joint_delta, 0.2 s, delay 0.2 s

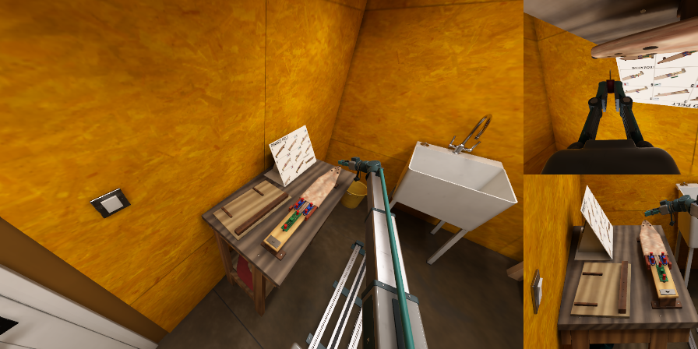R joints -15 86 277 277 64 -52 104, 1115 455 123, 39 84 -39, -91 42 0, 11. Torso joints 646. Base. Camera 20 226 788, 60 51 -62, 65 -76 0

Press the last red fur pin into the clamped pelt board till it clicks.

R500497500500501500498489
